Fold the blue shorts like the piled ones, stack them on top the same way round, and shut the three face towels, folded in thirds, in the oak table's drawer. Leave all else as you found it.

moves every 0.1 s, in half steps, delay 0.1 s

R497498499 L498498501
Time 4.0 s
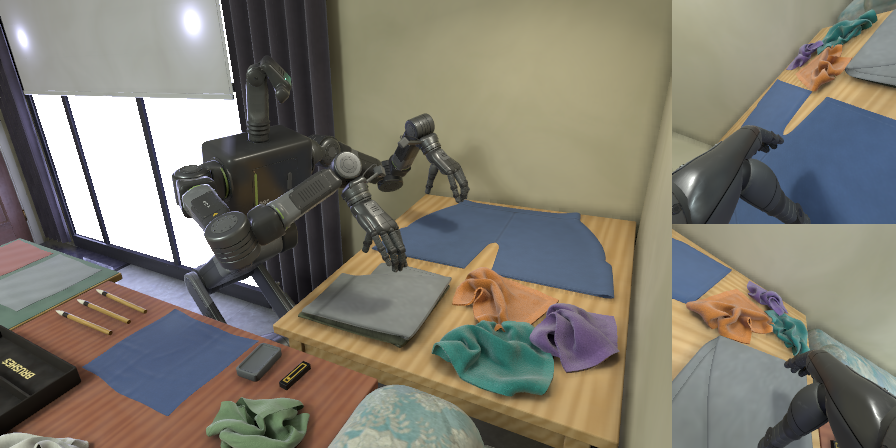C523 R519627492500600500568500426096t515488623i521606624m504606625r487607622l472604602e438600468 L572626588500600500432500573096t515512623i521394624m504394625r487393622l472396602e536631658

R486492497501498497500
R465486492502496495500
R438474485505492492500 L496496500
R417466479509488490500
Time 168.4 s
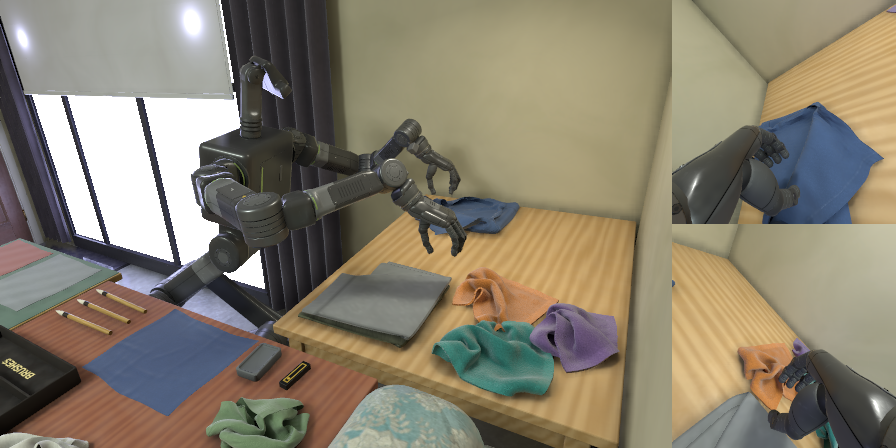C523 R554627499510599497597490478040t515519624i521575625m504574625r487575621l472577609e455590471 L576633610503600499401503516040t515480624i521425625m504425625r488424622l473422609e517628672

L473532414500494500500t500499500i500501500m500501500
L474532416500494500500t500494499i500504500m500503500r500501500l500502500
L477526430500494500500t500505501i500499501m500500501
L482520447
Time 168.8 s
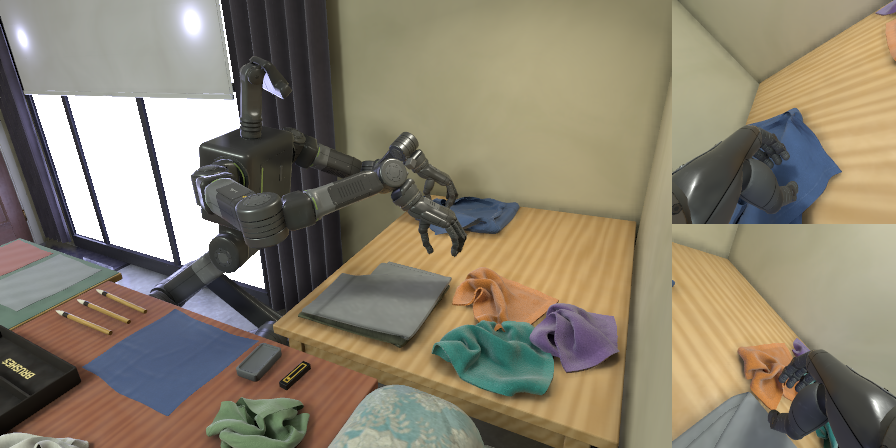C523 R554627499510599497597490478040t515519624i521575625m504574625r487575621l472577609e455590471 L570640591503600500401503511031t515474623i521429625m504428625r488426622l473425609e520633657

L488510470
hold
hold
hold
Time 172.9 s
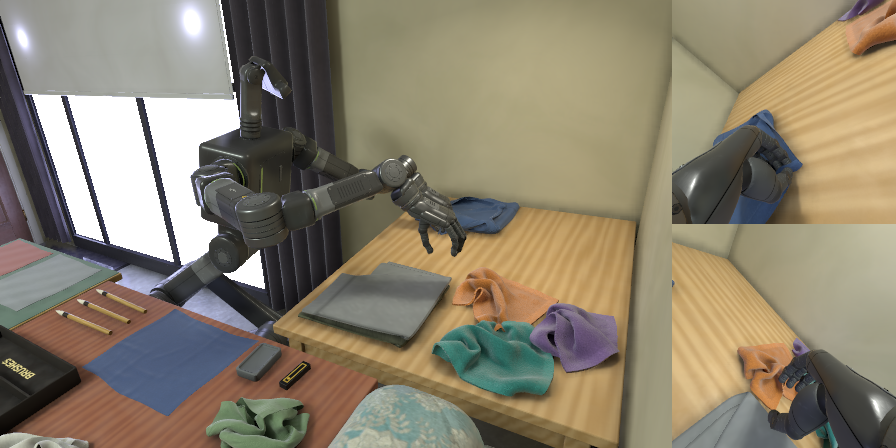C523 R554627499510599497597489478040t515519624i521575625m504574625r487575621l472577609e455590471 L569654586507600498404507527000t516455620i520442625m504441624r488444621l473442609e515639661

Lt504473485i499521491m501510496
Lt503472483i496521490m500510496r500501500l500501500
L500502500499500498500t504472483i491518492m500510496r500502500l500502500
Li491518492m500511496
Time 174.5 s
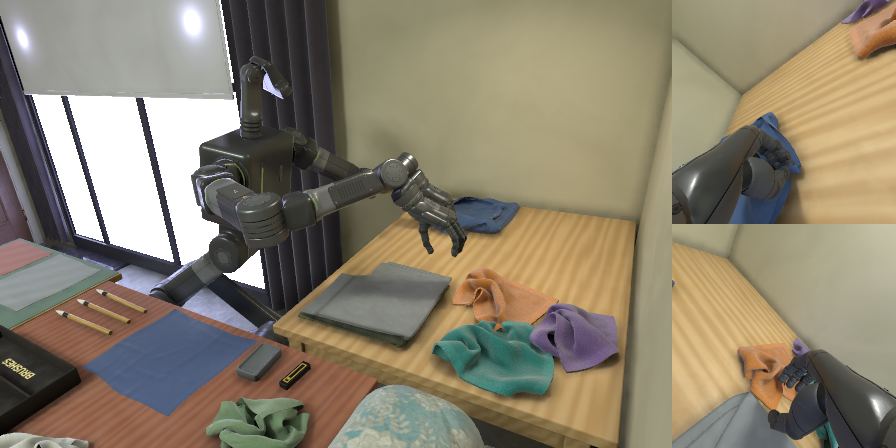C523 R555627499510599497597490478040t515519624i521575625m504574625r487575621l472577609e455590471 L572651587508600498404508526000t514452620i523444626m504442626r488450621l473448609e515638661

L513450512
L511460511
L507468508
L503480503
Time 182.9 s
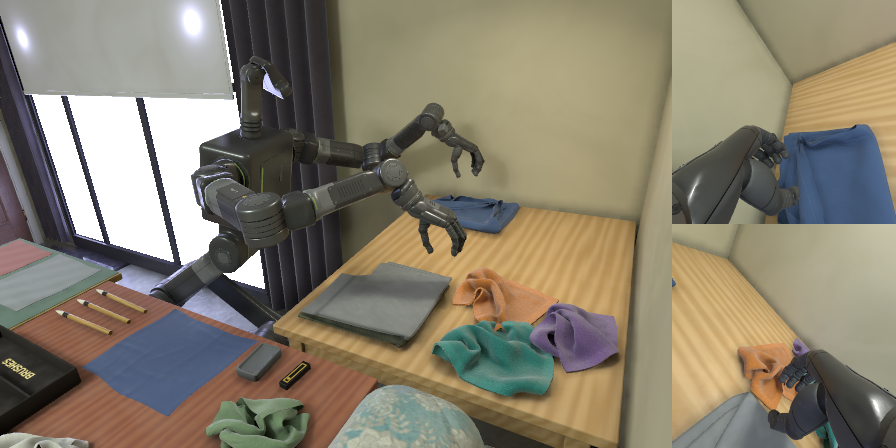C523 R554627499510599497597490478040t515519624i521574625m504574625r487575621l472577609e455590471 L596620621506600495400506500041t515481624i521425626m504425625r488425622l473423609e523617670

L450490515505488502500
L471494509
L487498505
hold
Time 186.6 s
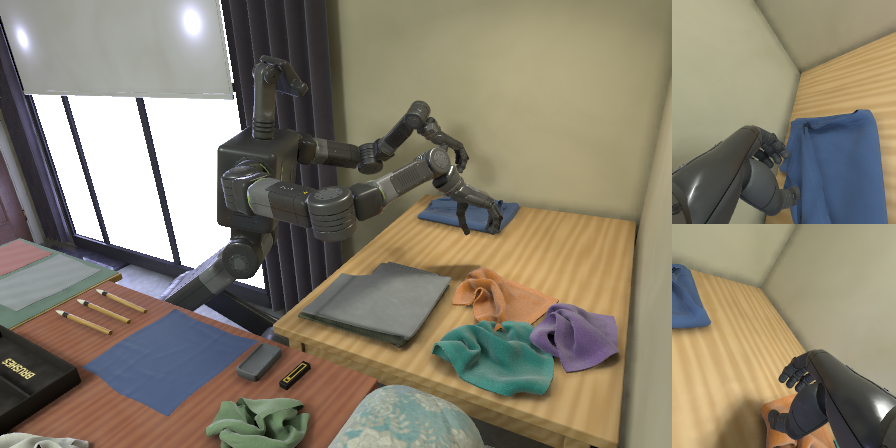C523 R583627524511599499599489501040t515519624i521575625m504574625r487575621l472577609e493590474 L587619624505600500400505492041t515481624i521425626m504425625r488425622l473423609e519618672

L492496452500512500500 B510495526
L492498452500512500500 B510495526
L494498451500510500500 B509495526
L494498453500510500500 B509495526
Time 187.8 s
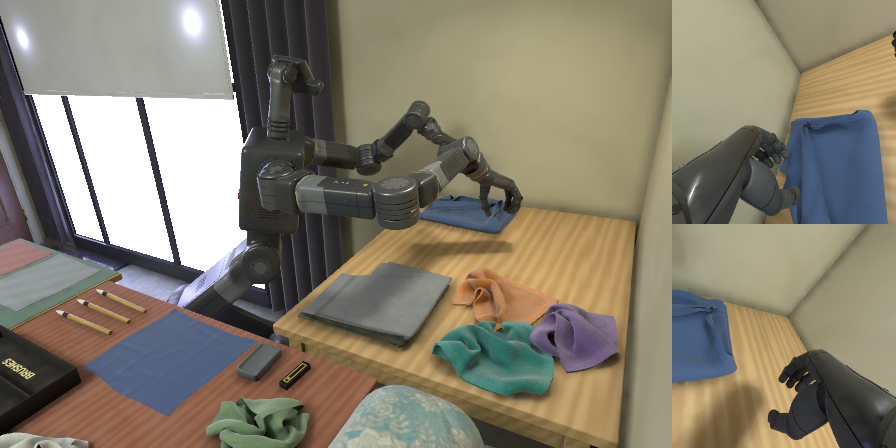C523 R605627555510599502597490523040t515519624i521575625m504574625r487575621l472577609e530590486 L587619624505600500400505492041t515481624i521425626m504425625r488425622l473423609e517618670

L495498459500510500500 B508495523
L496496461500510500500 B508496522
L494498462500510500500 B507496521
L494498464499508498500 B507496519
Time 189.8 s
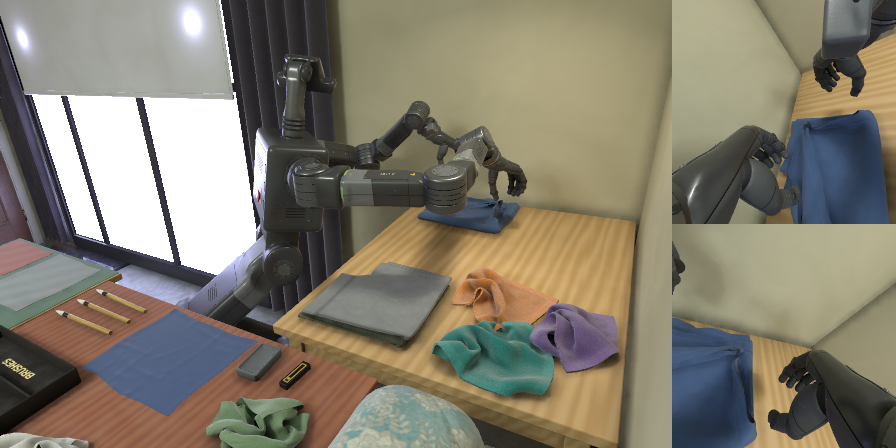C523 R617627584510599504591489541040t515519624i521575625m504574625r487575621l472577609e555590501 L587619624506600501401506492041t515481624i521425626m504425625r488425622l473423609e516617670

hold
hold
L498498501500502500500
hold
hold
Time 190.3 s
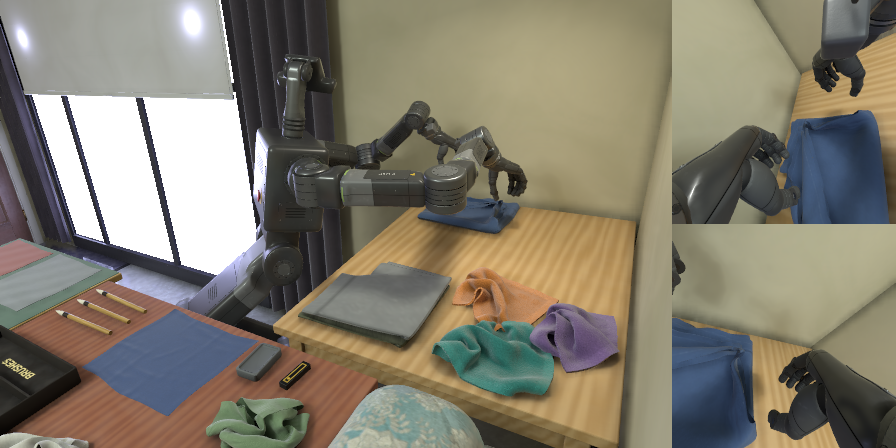C523 R618627584510599504591489541040t515519624i521575625m504574625r487575621l472577609e555590501 L587619624506600501400506492041t515481624i521425626m504425625r488425622l473423609e516617670

hold
L493504494500494500500t500498500i500501500r500501500l500501500
L490514487498486501500t500492499i500504499m500502500r500503500l500503500e503498497
L486528480499476503500t500497500i500503500e503494497
L485538478500470504500t500496500i500503500m500501500r500505500l500505500e505492496
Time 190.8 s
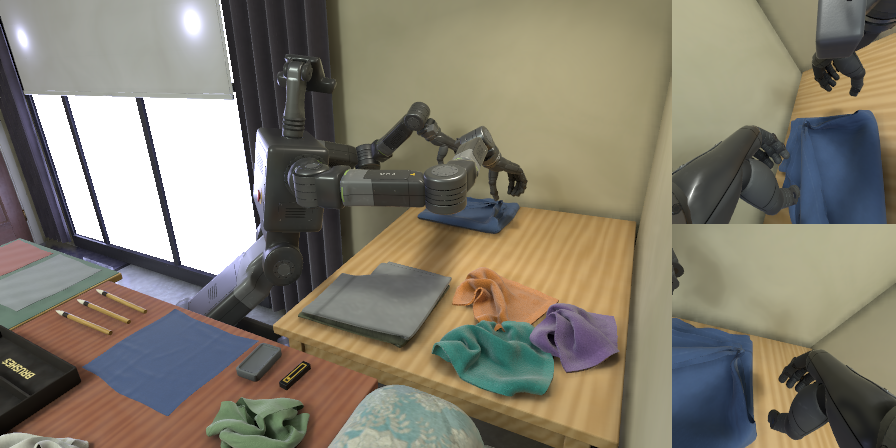C523 R618627584510599504591490541040t515519624i521575625m504574625r487575621l472577609e555590501 L586620623505600500401505489037t515479624i521427625m504426625r488427622l473425609e517617669

L485548478500466504500t501484496i500509498m500505499e505496492
L486556480498466505500t500497500i500504500m500504500r500505500l500504500e505498492
L489560487497466503500t500500501i500503501m500504501e503496497
L490564491498466505500t499504502i500501501m500504501r500503500l500503500e504492499
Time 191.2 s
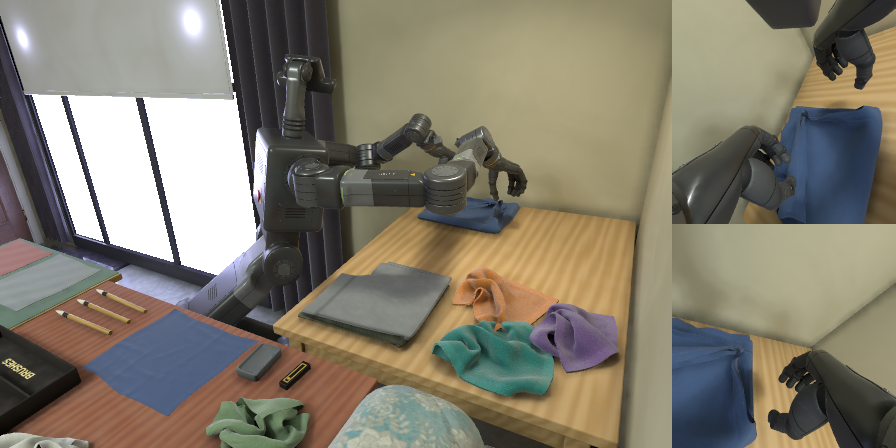C523 R618627584510599504591490541040t515519624i521574625m504574625r487575621l472577609e555590501 L584629619502600500405502468020t516467622i521434624m504430625r488432622l473430609e517616668

L492572497498468505500t500502500i500501500m500502500e503490501
L496574500498472505500t501492498i500505499m500503499l500502500e503490501
L497568503498478505500t500499500i500501500m500503500e501492502
L497556503497484503500t500496499i500502499m500502499e501494502
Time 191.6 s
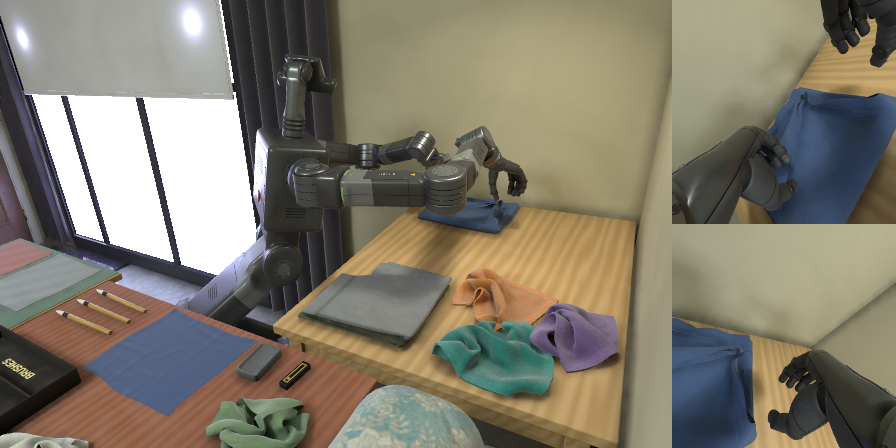C523 R618627584510599504591489541040t515519624i521574625m504574625r487575621l472577609e555590501 L583643618499600499414499449021t515470624i521436625m504433625r488435622l473432609e518615668

L497532503499490503500t501490497i500505498m500504499e501496502
Lt500502501i500499500m500501500
Li500497501m500499501
hold
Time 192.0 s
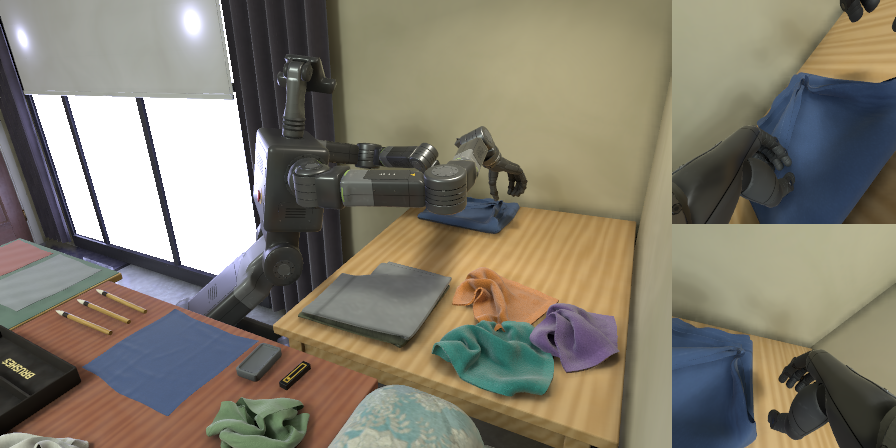C523 R618627584510599504591490541040t515519624i521574625m504574625r487575621l472577609e555590501 L582651618497600498419497442010t516463622i521440624m504437624r488435622l473433609e518614669

hold
hold
hold
L497498503
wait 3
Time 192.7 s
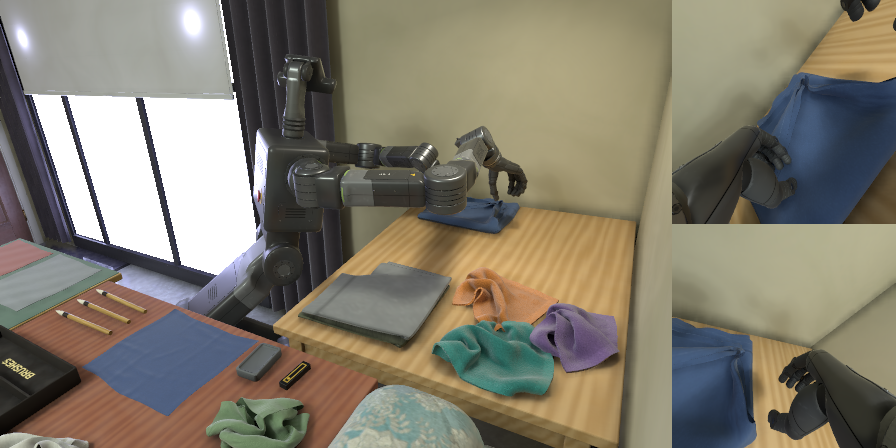C523 R618627584510599504591489541040t515519624i521574625m504574625r487575621l472577609e555590501 L582651618497600498419497442019t515470624i521436625m504436625r488435622l473433609e518614669

L502500510
L508500521
L514500535
L519500542
L520500546
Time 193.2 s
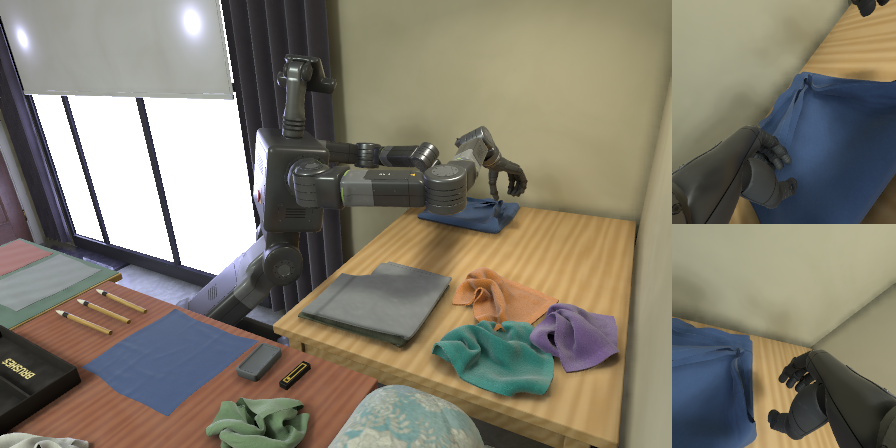C523 R618627584510599504591489541040t515519624i521574625m504574625r487575621l472577609e555590501 L584651622497600499419497442020t515470624i521436625m504436625r488435622l473433609e517614671

L521498548
L521496548
L521496548
L521498548
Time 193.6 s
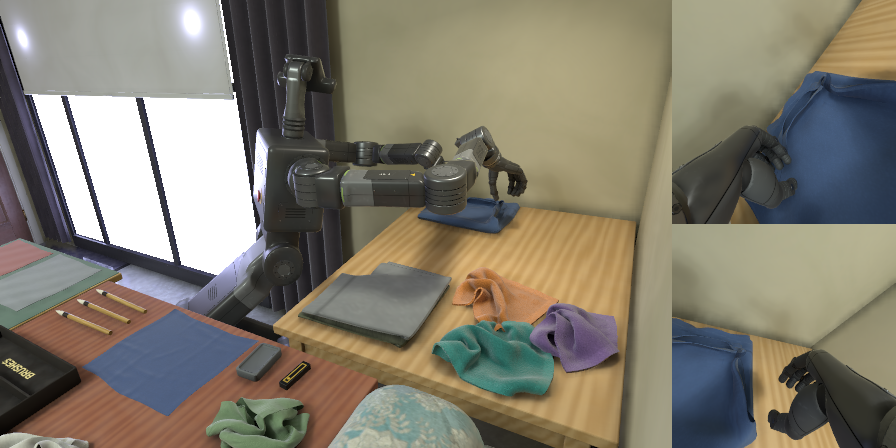C523 R618627584510599504591489541040t515519624i521575625m504574625r487575621l472577609e555590501 L589651631497600498419496442020t515470625i521436625m504436625r488435622l473433609e515613675

L521498548
L518496547
L518494547
L515494537
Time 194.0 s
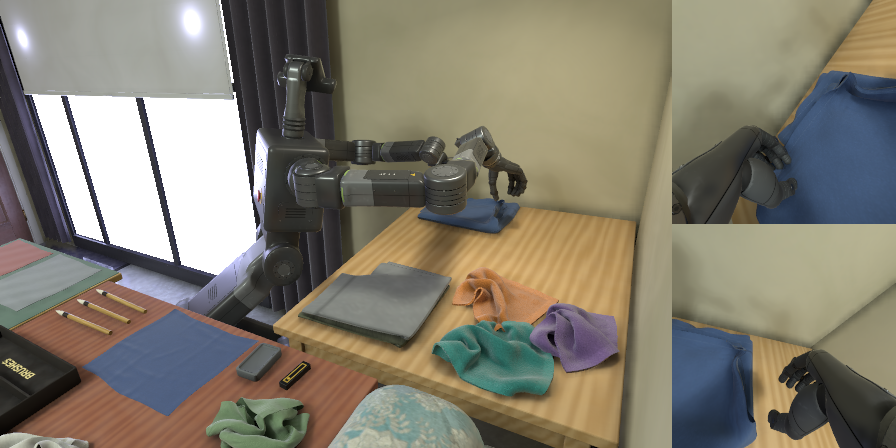C523 R618627584510599504591489541040t515519624i521574625m504574625r487575621l472577609e555590501 L593651639497600498419496442020t515470625i521436625m504436625r488435622l473433609e514612677

L512494530
L505496517
L501496508
Li500499501m500501500
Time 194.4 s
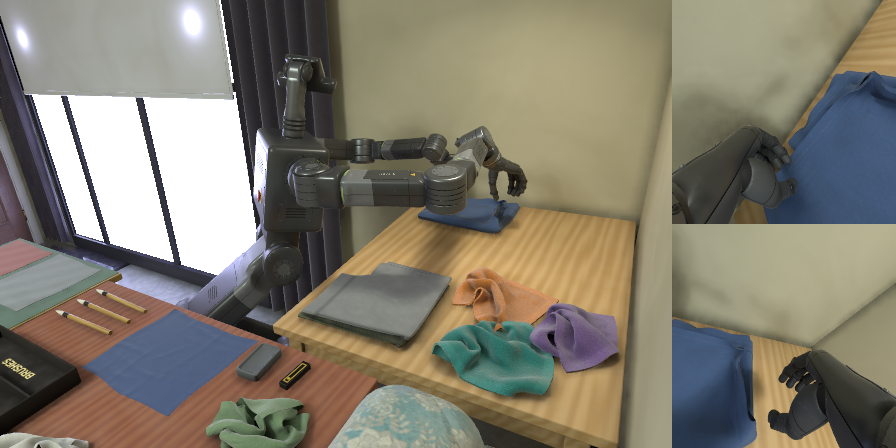C523 R618627584510599504591489541040t515519624i521574625m504574625r487575621l472577609e555590501 L595650645497600498419496442020t515470625i521436625m504435625r488435622l473433609e513612679

hold
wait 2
L496474500499500498500t500501500i500498501e501482504
L493448498502500495500t500502500i500496500m500498499r500498500l500498500
L487426494503498492500t500504500i500493500m500495500r500496500l500496500
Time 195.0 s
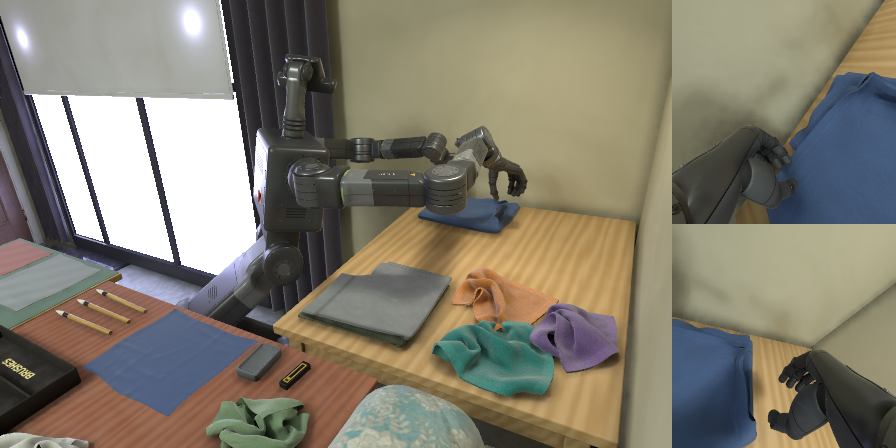C523 R618627584510599504591490541040t515519624i521574625m504574625r487575621l472577609e555590501 L595648645498600498419497442020t515471625i521436626m504436625r488435622l473433609e513611679

L474424482505496492500t500501500i500498500m500498500r500499500l500499500
L456430459507492491500t500506500i500495500m500494500r500495500l500495500
L436442435509490490500t500503500i500499500m500498500r500498500l500498500
L426462419509488490500t500508500i500494500m500493500r500493500l500493500e518486476
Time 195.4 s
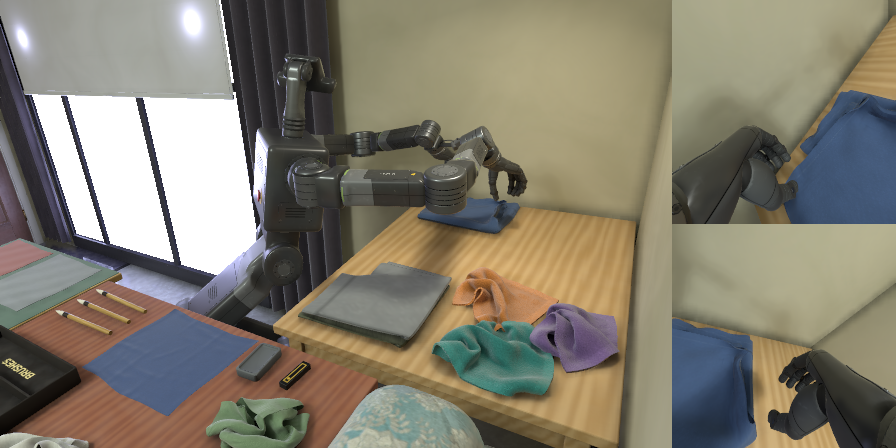C523 R618627584510599504591490541040t515519624i521575625m504574625r487575621l472577609e555590501 L590634640504600502421504439030t515475625i521430626m504430625r488430622l473428609e514605680

L425480418509488490500t500502500i500499500m500499500r500498500l500498500e521472472
L427496417508486493500t500506500i500494500m500494500r500494500l500494500e526454466
L430502420508486493500t500501500i500499500m500499500r500499500l500499500e529444459
L436506430507488495500t500506500i500494500m500494500r500494500l500494500e526446456
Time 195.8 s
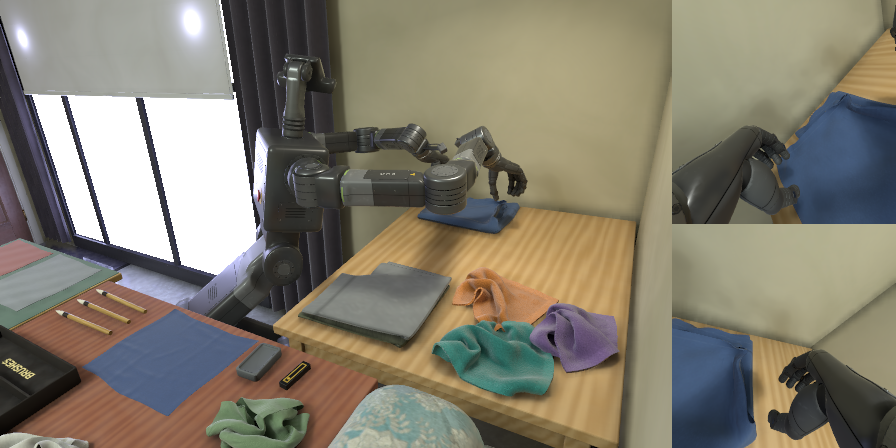C523 R618627584510599504591490541040t515519624i521575625m504574625r487575621l472577609e555590501 L575631623511599509428514432041t515481625i521425626m504425625r488425622l473423609e519597673

L449506447505490496500t500506500i500495500m500495500r500495500l500495500e521450460
L471504470e511464474
L487502490
hold
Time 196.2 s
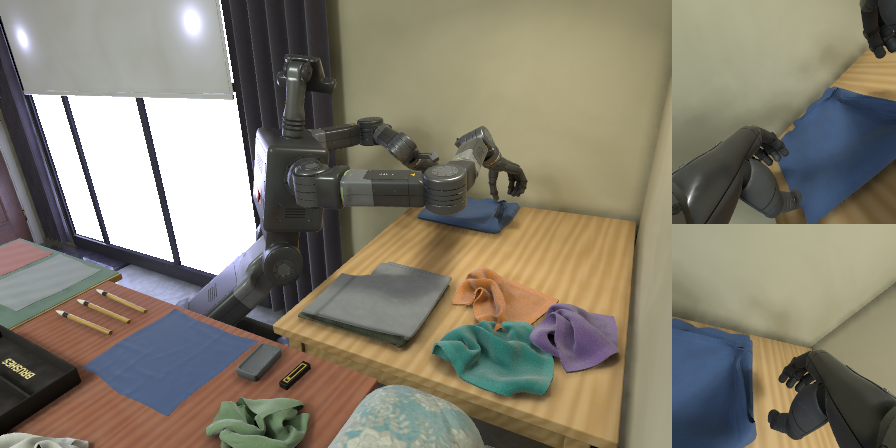C523 R618627584510599504591489541040t515519624i521574625m504574625r487575621l472577609e555590501 L568632616512598512431517430051t515486625i521420626m504420625r488420622l473418609e521591668

L499498503500500500500
L498498501
R493500498500496500500t500499500i500501500m500502500r500501500l500502500 L495500498i500499500m500499500r500499500l499499500
R486502497500488500500 L490504497498498501500
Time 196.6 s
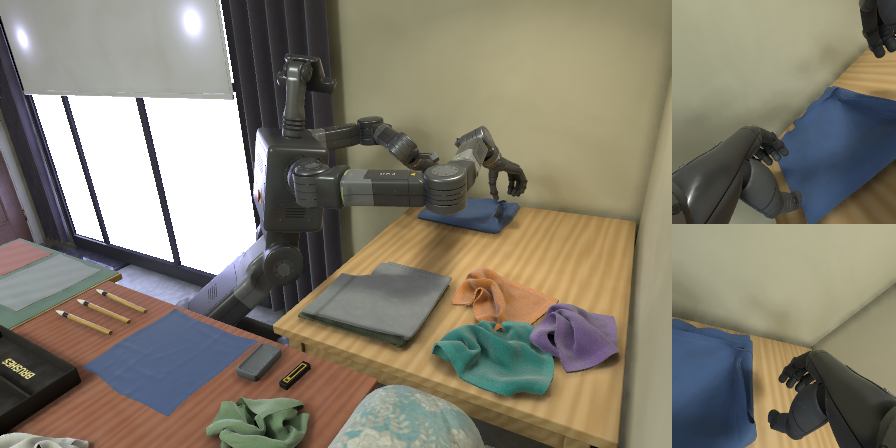C523 R618627584510599504591490541040t515519624i521575625m504574625r487575621l472577609e555590501 L568632616512598512431517430052t515487625i521420626m504420625r488420622l473418609e521590668

R476512494500478500500t500496500i500504500m500504500r500504500l500504500 L488512496499496503500t500501500i500498500m500498500r500498500l500498500e501496497
R471524492500470500500 L485522495497494503500t500501500m500499500e502488495
R470538490499464503500t500495500i500505500m500504500r500505500l500504500 L484530493497494503500t500502500i500498500m500498500r500498500l500498500e502484495
R473546491499462503500t500496500i500504500m500504500l500504500 L485536495497494503500m500499500e502488495
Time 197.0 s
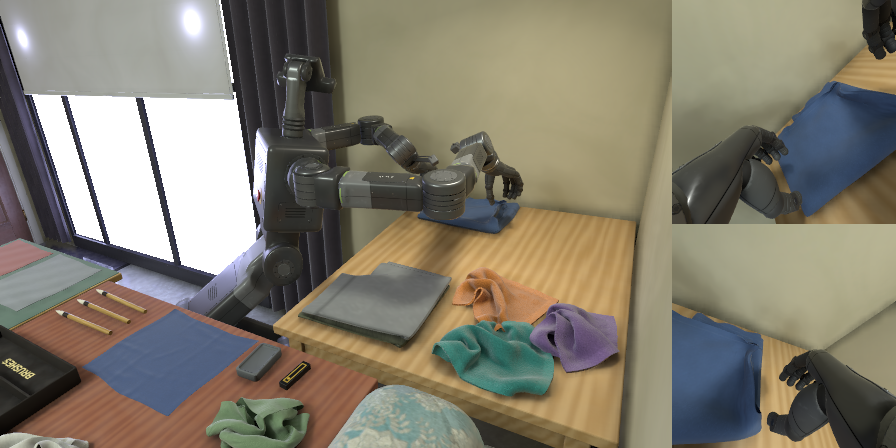C523 R613631583509599505583490554048t515516624i521578625m504578625r487579621l472581609e554592497 L566636615510599511433515428054t515488625i521418626m504418625r488418622l473416609e522590667

R476552494499462503500t500495500i500504500m500504500r500504500 L490540497495494504500t500502500m500499500r500498500l500499500e502488493
R481562495500468500500i500503500m500503500l500503500 L494546500495496504500m500499500e502490493
R486562497500476500500 L496544500495496504500e501488497
R491558499500486500500 L496540501495498504500e501488497
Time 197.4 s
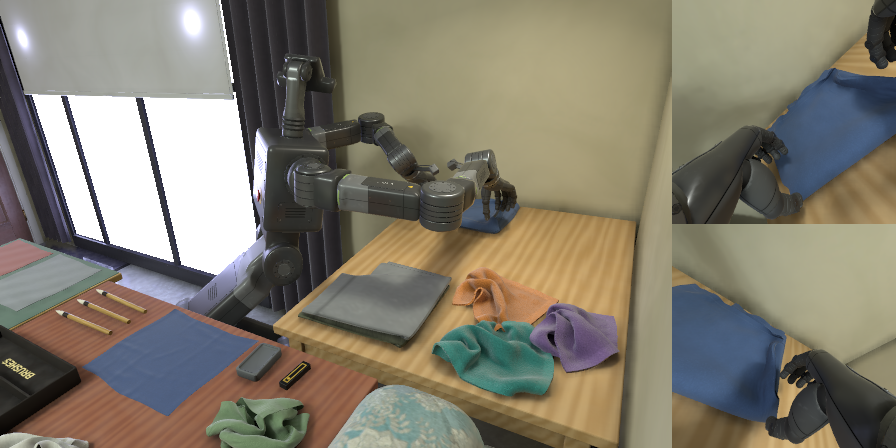C523 R609643581506600506567491574058t515511624i521583625m504583625r487583621l472586609e551598492 L565645614507599509435511425058t515490625i521417626m504417625r488416622l473414609e522587665

R496540500500492500500 L498528501e501488497
R496522501 L499512503496500501500e499492498
hold
hold
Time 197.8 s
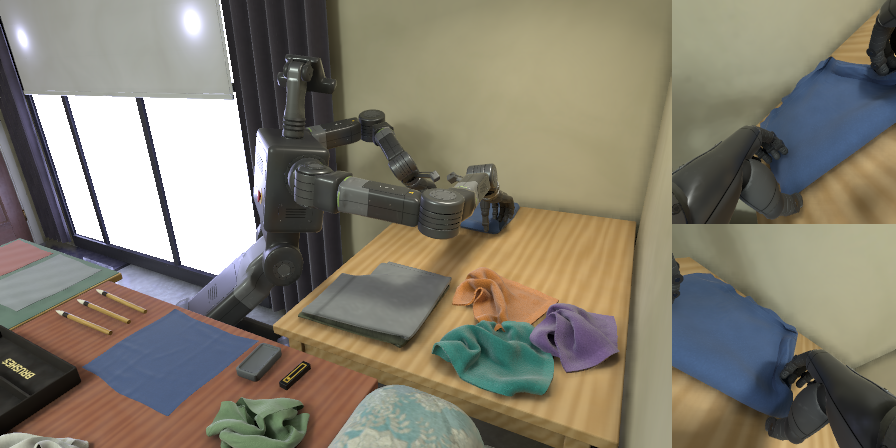C523 R609649581506600507564491576058t515510624i521583625m504583625r487583621l472586609e551601492 L565649614506600506436509424058t515490625i521417626m504417625r488416622l473414609e522585665

hold
hold
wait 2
R498500501 L498502501
R498504501 L498506501
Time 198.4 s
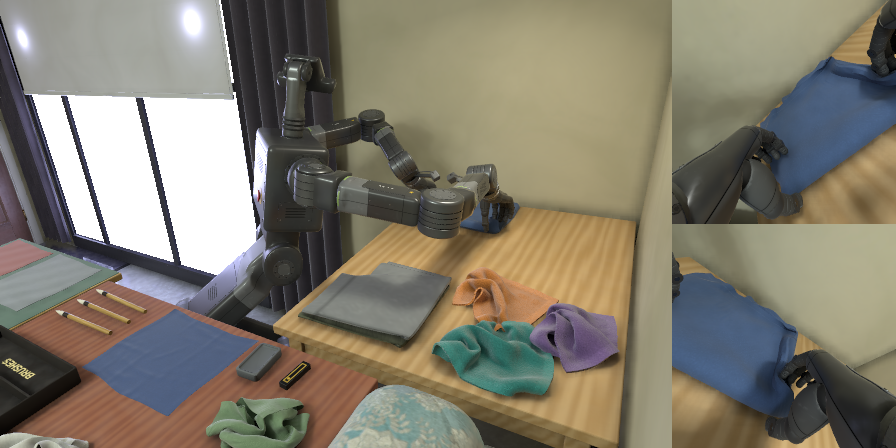C523 R609649581506600507565491576058t515510624i521583625m504583625r487583621l472586609e551601492 L565649614505600506435508424058t515490625i521417626m504417625r488416622l473414609e522585665

R498510501 L498510501
R498512501 L498512501
R498514501 L496514501
R498512501 L496514501
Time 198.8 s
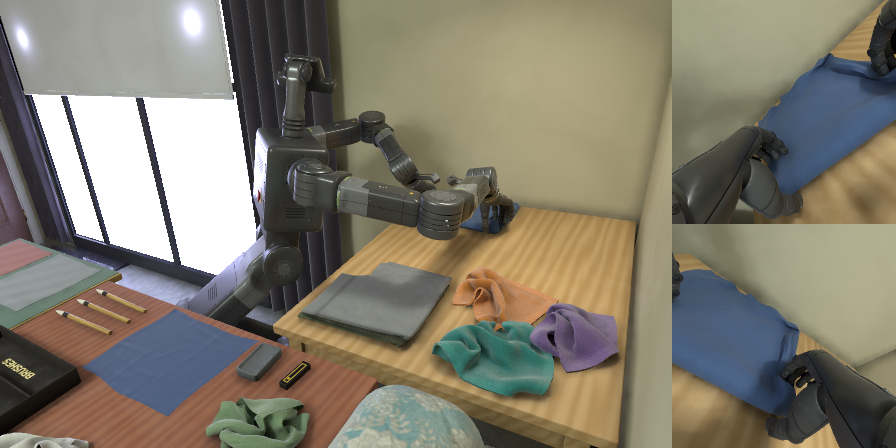C523 R609652581506600507565491576058t515510624i521583625m504583625r487583621l472586609e551602492 L565652614505600506435508424058t515490625i521417626m504417625r488416622l473414609e522586665

R496510501 L498512501
R496508501 L498510501i500499499
R496506501
Rr501500500
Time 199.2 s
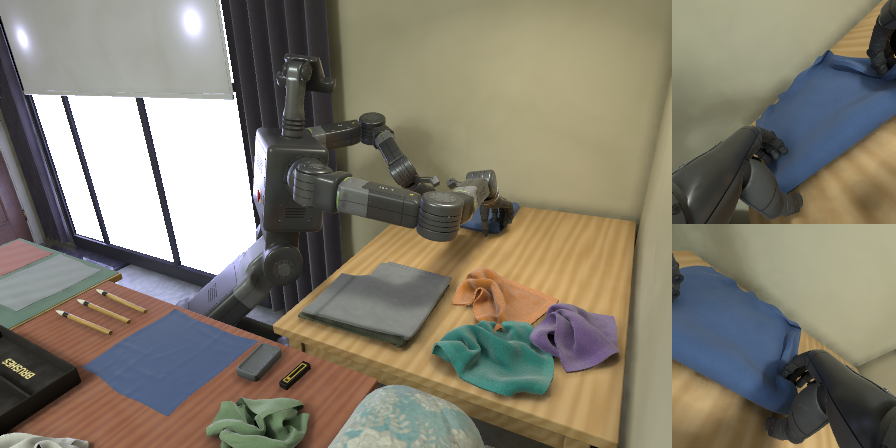C523 R609653581506600507565490576058t515510624i521583625m504583625r487584621l472586609e551603492 L565653614506600506435509424058t515489625i521416625m504416625r488416622l473414609e522588665

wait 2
R499504503502500499500t500503500i500499500r500495500l500495500 L500504504502500499500t500498500i500502501m500501500r500505500l500505500
R499504503504500499500t501511500i500495500m500497500r500494500l500494500 L500504504506500498500t501489499i500506500m500503499r500506500l500506500
R500504504503500497500t502525496i499488499m500494499 L500504506t502475496i499513499m500507499
R502504506t502530494i499485498m500492499r500496500l500498500 L502504506504500499500t502470494i499516498m500508499r500504500l500503500
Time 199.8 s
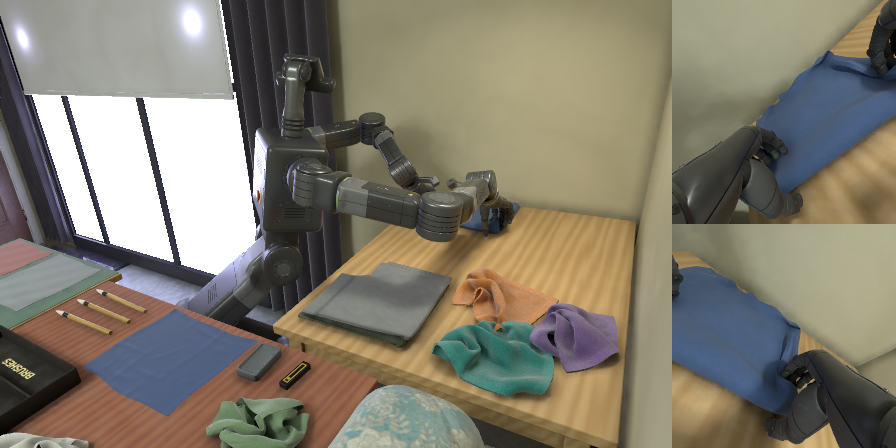C523 R609653581507599509565489575051t515515624i521581625m504581625r487580621l472581609e550603492 L565653614507599508435511424051t515485624i521419625m504419625r488421622l473419609e523588664

R502504506501500497500t502530491i500482497m500489498r500494500l500495500 L503504507501500497500t503463487i499524495m500513498r500506500l500505500
R501502504502500499500t501517495m500490499r500492500l500492500 L500502504501500497500t502475491i500521496m500512498r500508500l500508500
R499502503502500499500t500503500i500491499r500491500l500491500 L500502504502500499500t500492498i500513498m500508499r500509499l500509500
R501502504502500499500t499498502i500494499m500496500r500493500 L500502504502500499500t500500502i500509499m500505500r500508499l500508500
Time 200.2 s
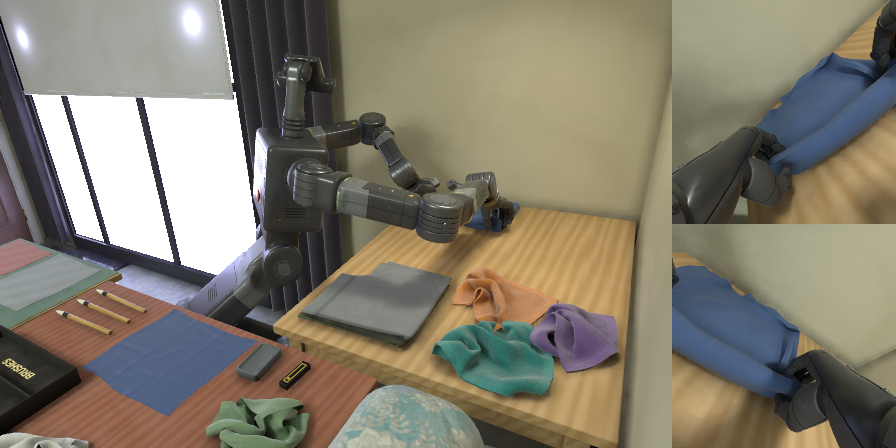C523 R610654582509599510564487575014t517542619i521569624m504571624r487574621l472575609e550604492 L566654615509599509436513424007t517454617i520434623m504431623r488427622l473425609e523588664

Rt499495503i500496500m500499501r500497500l501498500 L500504506502500499500t499505503i500505500m500501501r500503500l500503500
R502502506501500497500t498491503i500500501r500501500l501501500 L500504506502500499500t498513504i500499500m500499501r500499500l500499500
R500502504501500497500t498488503i500503501m500501501r500502500l500502500 L500504506504500499500t498517504i500494501m500496501r500496500l500496500
R502502506503500497500t499492502i500501501m500499501r501500500l500499500 L502504506504500499500t498513504i500495502m500499502r500499500l500499500
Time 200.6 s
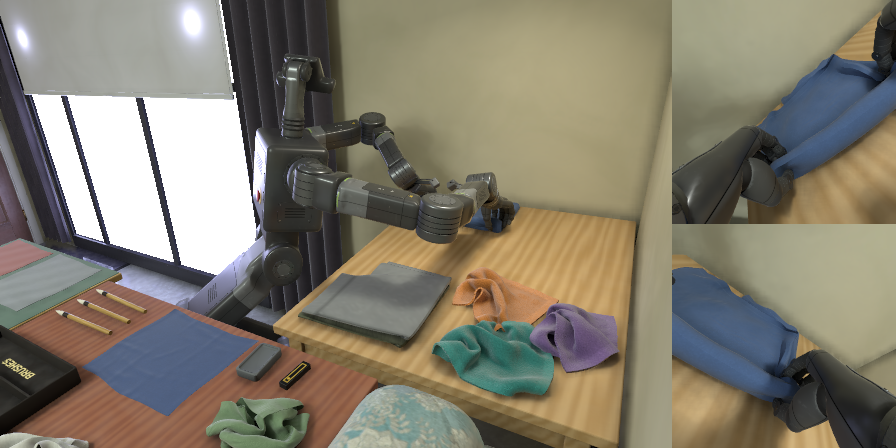C523 R611654583510599512564485575021t516532623i521567625m504569625r487569621l473571609e550604492 L566654616510599511436515425015t516465622i521437624m504433624r488432622l473430609e523588664

Rt499495501r500499500l500499500 L502502506504500499500t499509502i501495502m500500501
R501504504503500497500t500499501i500499501r500498500l500497500 L500502506504500499500t500501501i501498501r500503500l500503500
R502504506503500497500t500505499i500498499m500498499r500494500l500495500 L500504506505500496500t501495500i500501500m500502500r500506500l500505500
R502506506505500496500t501519494i500491497m500495498l500495500 L500506506505500496500t502481495i499508498m500505499l500505500
